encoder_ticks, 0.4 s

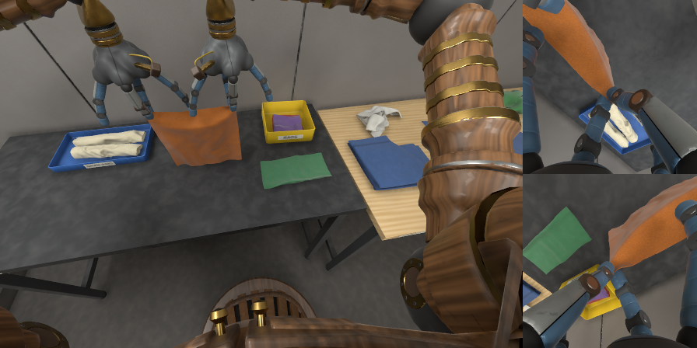R joints 28 108 -83 100 109 -93 65, 632 -16 288, 0 0 -100, 99 15 0, 0, tips 0 -5 181, 115 0 177, 0 13 183, -115 0 177. L joints 51 103 -77 107 -74 98 -112, 638 223 287, 0 0 -100, -99 -16 0, 0, tips 0 7 180, 116 0 177, 1 -7 183, -115 0 177. Torso joints 266. Base. Head -10 54. Camera 110 -11 651, 57 -10 -81, -17 -99 0
2365,3278,1102,3190,3283,991,2790,0,0,-5,181,115,0,177,0,13,183,-115,0,177,2625,3218,1171,3266,1206,3161,772,0,0,7,180,116,0,177,1,-7,183,-115,0,177,266,0,0,2048,1936,2662

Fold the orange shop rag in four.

2371,3258,1088,3221,3262,1007,2809,0,0,10,173,115,0,177,0,-10,169,-116,0,177,2636,3200,1154,3299,1186,3142,787,0,0,-7,172,116,0,176,0,15,170,-115,0,177,266,0,0,2048,1936,2662
